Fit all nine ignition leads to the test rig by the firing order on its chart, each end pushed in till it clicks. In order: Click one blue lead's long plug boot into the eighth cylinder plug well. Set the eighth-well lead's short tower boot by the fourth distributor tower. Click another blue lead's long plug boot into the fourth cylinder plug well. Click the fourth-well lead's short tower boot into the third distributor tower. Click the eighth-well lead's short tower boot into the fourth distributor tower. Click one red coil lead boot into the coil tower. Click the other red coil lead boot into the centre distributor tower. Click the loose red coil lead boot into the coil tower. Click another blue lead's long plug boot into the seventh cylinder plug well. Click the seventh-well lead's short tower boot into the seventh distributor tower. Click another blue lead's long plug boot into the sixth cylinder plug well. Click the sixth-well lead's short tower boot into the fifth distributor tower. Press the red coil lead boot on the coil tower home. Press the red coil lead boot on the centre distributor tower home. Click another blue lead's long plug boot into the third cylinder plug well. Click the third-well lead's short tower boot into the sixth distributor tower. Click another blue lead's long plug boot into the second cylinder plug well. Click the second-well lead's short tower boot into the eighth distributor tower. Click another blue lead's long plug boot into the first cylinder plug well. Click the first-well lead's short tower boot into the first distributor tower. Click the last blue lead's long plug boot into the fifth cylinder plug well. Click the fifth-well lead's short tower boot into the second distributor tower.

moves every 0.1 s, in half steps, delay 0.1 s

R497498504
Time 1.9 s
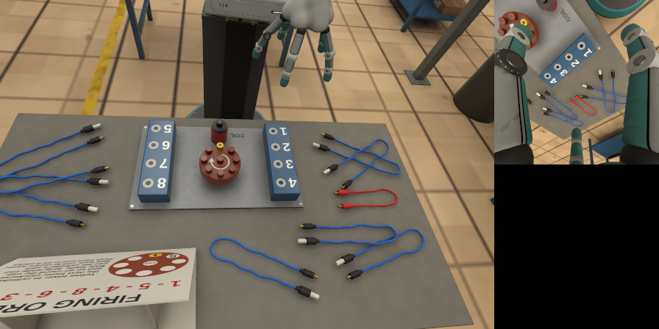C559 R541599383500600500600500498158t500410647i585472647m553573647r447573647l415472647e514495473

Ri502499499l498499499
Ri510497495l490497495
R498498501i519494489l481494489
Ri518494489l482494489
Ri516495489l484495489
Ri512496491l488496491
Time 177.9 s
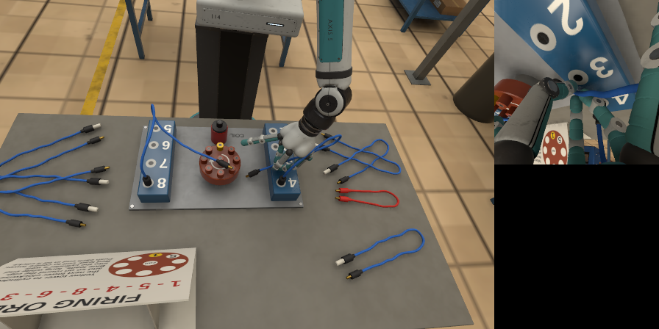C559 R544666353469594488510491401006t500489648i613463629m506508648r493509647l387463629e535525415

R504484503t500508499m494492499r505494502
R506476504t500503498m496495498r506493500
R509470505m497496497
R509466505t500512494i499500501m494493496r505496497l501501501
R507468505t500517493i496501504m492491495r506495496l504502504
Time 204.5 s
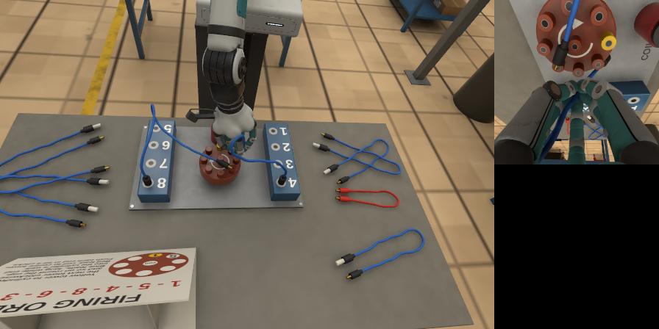C559 R513650352519598494582487556007t500490649i511497650m506509650r493511649l489497651e502511422

R500496504t500510498i489503497m494491498r506490499l511503497
R506480508498500501500r506490496
R515464513t500510495i489503495m494490495r506490494l511504495
R521454516499500503500t500514493i483505492m491485492r510485492l517506492
R523452520499502503500t500517491i478506489m487481489r513481489l522507489
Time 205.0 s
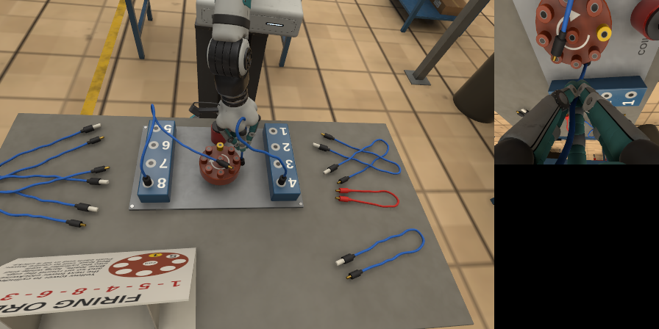C559 R516643355518598493582488556004t500492650i509499651m505509652r494510652l490497652e504507428

R528448524499502503500r513481488
R533442531m487482489
R537440540499500503500
R543442541499502503500
R550454538499502503500
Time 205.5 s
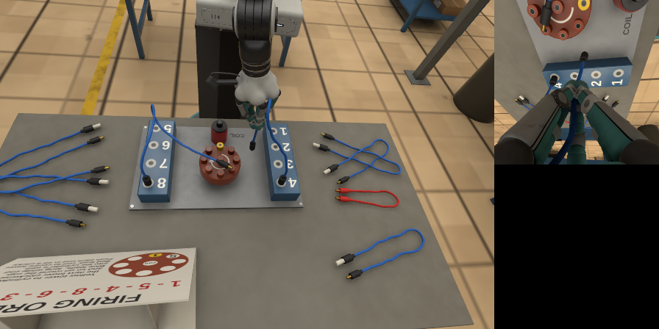C559 R526628363515598492584492554002t500491651i508497651m505507651r495508651l491496652e507499444

R552470534499500503500
R554484529499500503500
R556492524499502503500
R553498523
R545502520500500500500
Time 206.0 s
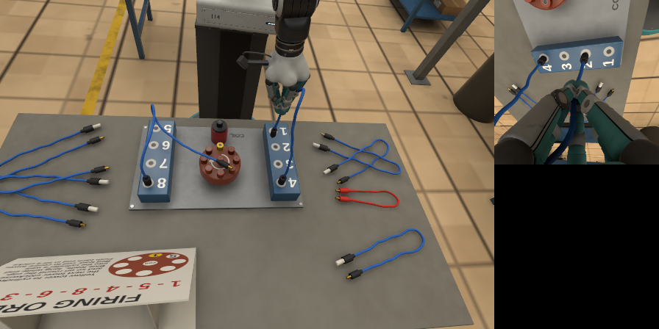C559 R540624370512599491584495553002t500491651i508497651m505507651r495508651l491496652e510497451

R526500512
R507498505500500500500
hold
hold
R501516497498500505500
